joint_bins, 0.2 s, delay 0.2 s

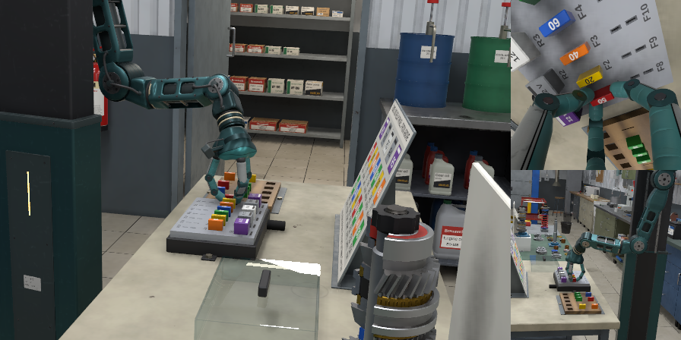R joints 92 8 90 -29 -67 -130, 21 -408 64, 1 -6 -100, 73 68 -3, 17, tips 0 -11 152, 25 14 151, -10 6 152. Torso joints 811. Base. Camera -1278 -896 480, 92 31 -25, 33 -94 5

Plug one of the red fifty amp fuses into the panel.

128 128 128 128 128 128 60 128 126 127 131 130 128 126 129 128 128 128 128 128
